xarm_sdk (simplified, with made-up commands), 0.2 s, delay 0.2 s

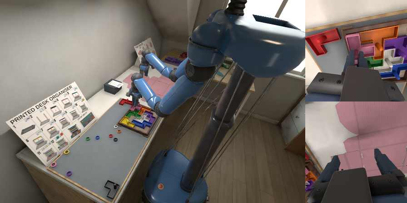R 551 -351 139, 0 0 -100, 0 -100 0, 94. L 470 -45 81, 0 0 -100, -94 34 0, 13. Base. Camera 51 830 869, 24 -75 -61, -91 -39 12
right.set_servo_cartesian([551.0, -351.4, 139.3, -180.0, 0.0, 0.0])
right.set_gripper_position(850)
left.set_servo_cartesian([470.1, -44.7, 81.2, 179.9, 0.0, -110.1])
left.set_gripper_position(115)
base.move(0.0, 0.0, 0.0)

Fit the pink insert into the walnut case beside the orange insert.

right.set_servo_cartesian([550.9, -351.5, 139.3, -180.0, -0.1, 0.0])
left.set_servo_cartesian([469.8, -44.4, 75.4, 180.3, -0.2, -110.0])
left.set_gripper_position(0)
base.move(0.0, -0.1, 0.0)
